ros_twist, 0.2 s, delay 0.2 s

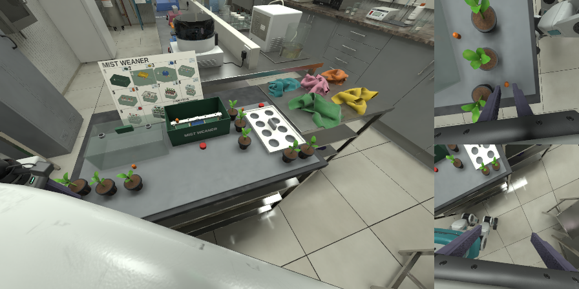R 273 -346 434, 0 0 -100, 0 -100 0, 128. L 148 486 66, 0 0 -100, -83 -56 0, 30. Base. Head 16 52. Camera 142 21 527, 60 17 -78, 28 -96 0

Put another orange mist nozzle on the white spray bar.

right_twist: {linear: {x: 0.000, y: 0.000, z: 0.000}, angular: {x: 0.00, y: 0.00, z: 0.00}}
right_gripper: {position: 0.128}
left_twist: {linear: {x: 0.001, y: 0.000, z: -0.052}, angular: {x: 0.00, y: 0.00, z: 0.00}}
left_gripper: {position: 0.030}
cmd_vel: {linear: {x: 0.000, y: 0.000}, angular: {z: 0.00}}
head: {pan: 0.00, tilt: 0.00}
